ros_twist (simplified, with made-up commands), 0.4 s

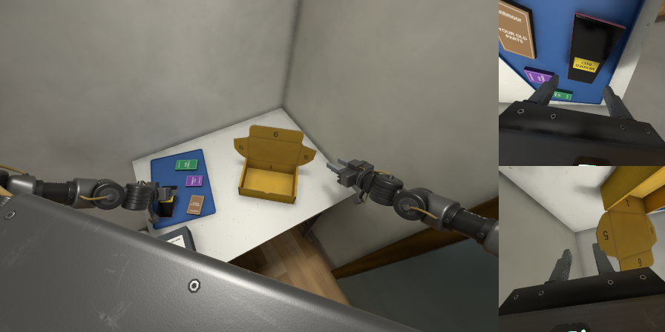R 644 -150 178, 65 58 -49, -66 75 0, 40. L 376 467 66, 46 18 -87, -35 94 1, 83. Base. Head 18 56. Camera 118 21 825, 53 17 -83, 30 -95 0

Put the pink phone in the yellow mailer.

right_twist: {linear: {x: 0.000, y: 0.000, z: 0.000}, angular: {x: 0.00, y: 0.00, z: 0.00}}
right_gripper: {position: 0.040}
left_twist: {linear: {x: -0.002, y: 0.000, z: -0.018}, angular: {x: 0.00, y: 0.00, z: 0.00}}
left_gripper: {position: 0.080}
cmd_vel: {linear: {x: 0.000, y: 0.000}, angular: {z: 0.000}}
head: {pan: 0.00, tilt: 0.00}
